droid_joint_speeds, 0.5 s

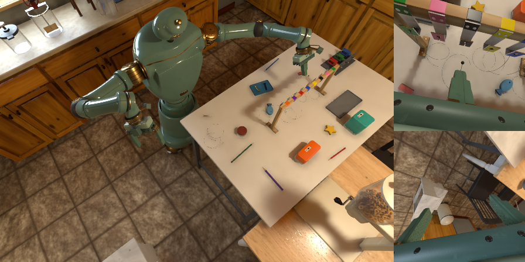R joints 135 70 -89 111 -126 114 -134, 511 -362 310, 48 -1 -87, 61 73 33, 110. L joints 72 71 -35 81 106 -103 -145, 581 550 181, 48 1 -88, 2 -100 0, 0. Torso joints 235. Base. Camera 979 -382 1153, -42 22 -88, 57 82 -6

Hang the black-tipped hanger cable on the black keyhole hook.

[0.00, 0.00, 0.00, 0.00, 0.00, 0.00, 0.00, 0.00, 0.02, -0.07, -0.01, -0.08, -0.06, 0.02, -0.04, 1.00, 0.000, 0.000, 0.000, 0.000]
